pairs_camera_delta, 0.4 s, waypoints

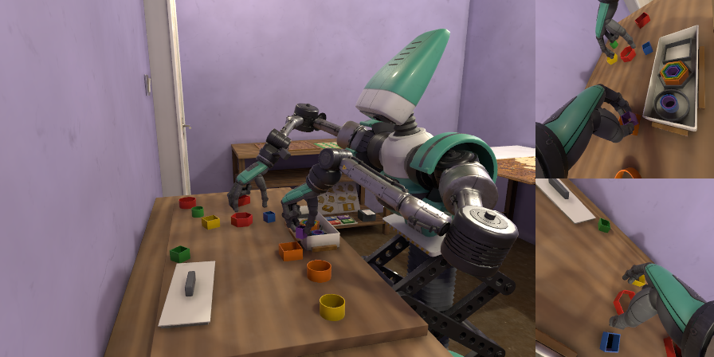R -55 84 1162, 2 97 23, -95 10 -31, 79, tips 15 0 125, 24 93 125, 7 93 125, -10 40 66, -22 39 59. L 86 127 970, 2 97 25, 78 14 -61, 18, tips 15 -29 124, 23 -61 125, 7 -61 125, -10 -42 56, -22 -42 51. Base. Camera 1282, -3 -97 -24

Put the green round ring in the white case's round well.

R: position x=-101 y=-15 z=+64 rotation rx=+0.7 ry=+19.3 rz=+5.3 grip=-1 thumb thumb_x=+0 thumb_y=+0 thumb_z=+0 index index_x=+0 index_y=+0 index_z=+0 middle middle_x=+0 middle_y=+0 middle_z=+0 ring ring_x=+0 ring_y=+0 ring_z=+0 little little_x=+0 little_y=+0 little_z=+0 | L: position x=+1 y=-29 z=+113 rotation rx=+0.3 ry=-25.6 rz=-5.7 grip=-15 thumb thumb_x=+1 thumb_y=-10 thumb_z=-3 index index_x=+0 index_y=+4 index_z=-1 middle middle_x=-1 middle_y=+5 middle_z=-2 ring ring_x=+0 ring_y=+0 ring_z=+0 little little_x=+1 little_y=+1 little_z=+0 | base forward=+0 left=+0 turn_left=+0.0
